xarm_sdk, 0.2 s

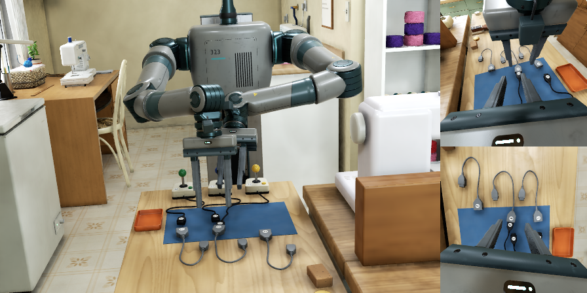R 823 -104 78, 20 0 -98, -18 -98 -3, 62. L 749 -59 98, 77 -16 -62, -17 -98 3, 40. Camera 2078 -112 587, -96 2 -28, 4 100 -6
right.set_servo_cartesian([823.0, -104.5, 77.7, -178.2, -11.3, -10.6])
right.set_gripper_position(413)
left.set_servo_cartesian([749.2, -59.2, 97.5, 176.9, -51.5, -7.6])
left.set_gripper_position(265)

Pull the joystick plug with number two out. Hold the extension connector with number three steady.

right.set_servo_cartesian([840.4, -98.1, 60.2, -179.6, -13.0, -11.2])
left.set_servo_cartesian([767.9, -76.6, 67.2, 179.0, -52.0, -10.2])
